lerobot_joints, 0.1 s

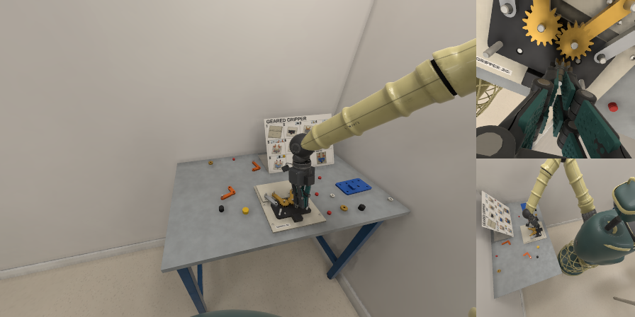R joints 146 25 20 120 137 58 16, 576 -232 75, -25 -12 -96, 42 -91 0, 7. Torso joints 560. Base. Camera 139 3 576, 82 3 -57, 4 -100 0
{"j1.pos": 145.6, "j2.pos": 24.6, "j3.pos": 20.1, "j4.pos": 119.8, "j5.pos": 137.0, "j6.pos": 58.5, "j7.pos": 15.6, "grip.pos": 6, "t1.pos": 559.8, "forward.pos": 0.0, "left.pos": 0.0, "turn_left.pos": 0.0}

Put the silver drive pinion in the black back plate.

{"j1.pos": 145.4, "j2.pos": 24.7, "j3.pos": 20.1, "j4.pos": 119.7, "j5.pos": 136.9, "j6.pos": 58.4, "j7.pos": 15.6, "grip.pos": 0, "t1.pos": 559.7, "forward.pos": 0.1, "left.pos": 0.0, "turn_left.pos": 0.0}
